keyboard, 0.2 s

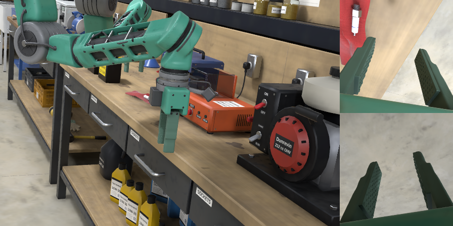R 30 336 996, 0 100 0, 23 0 -97, 47. L -109 349 1953, 1 100 0, -82 1 -57, 59. Base. Camera 486, 3 25 97, 99 -12 0

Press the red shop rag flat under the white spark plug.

L> a3 r3 s3 z3
